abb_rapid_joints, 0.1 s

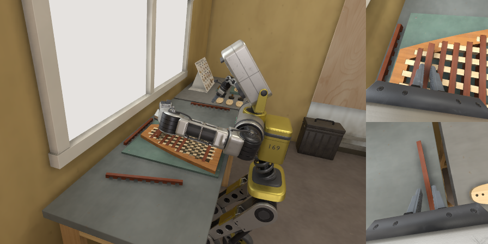R joints 129 95 -121 51 -75 74 -50, 345 -726 64, 50 3 -87, 6 -100 0, 25. L joints 99 10 -104 80 -78 43 -25, 513 -115 67, 22 -55 -80, -97 -3 -24, 15. Torso joints 328. Base. Camera 73 1024 670, 25 -87 -42, -95 -31 8
T_ROB_R: MoveAbsJ [128.7,95.3,-120.6,50.9,-75.3,74.2,-49.6], vmax, fine, tool0;
T_ROB_R: g_MoveTo 25.0;
T_ROB_L: MoveAbsJ [99.4,10.2,-104.3,80.2,-77.8,42.7,-25.2], vmax, fine, tool0;
T_ROB_L: g_MoveTo 15.3;
Set_torso [327.6];
Set_base [0.0,0.0,0.0];

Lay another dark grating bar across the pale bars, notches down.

T_ROB_R: MoveAbsJ [128.6,95.3,-120.7,50.9,-75.1,74.0,-49.7], vmax, fine, tool0;
T_ROB_L: MoveAbsJ [99.0,10.1,-104.6,80.2,-78.1,42.4,-25.2], vmax, fine, tool0;
T_ROB_L: g_MoveTo 0.3;
Set_base [0.1,0.0,0.0];
